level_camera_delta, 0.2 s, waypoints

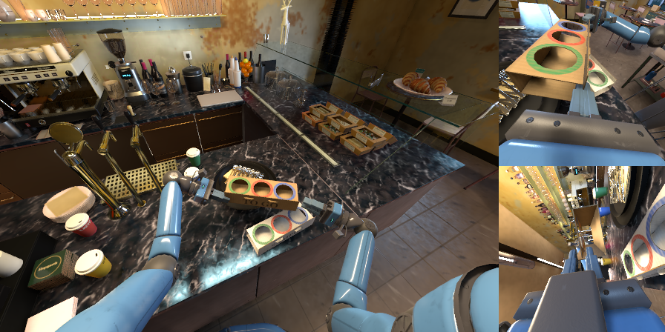R 228 608 422, -88 -6 46, -6 100 2, 18. L -95 614 448, 90 42 -9, -11 2 -99, 1. Base. Head -5 43. Camera 1716, 0 69 73, 100 0 0

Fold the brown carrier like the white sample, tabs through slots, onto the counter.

R502502493496502495500 L470496494500493499499 B500500500
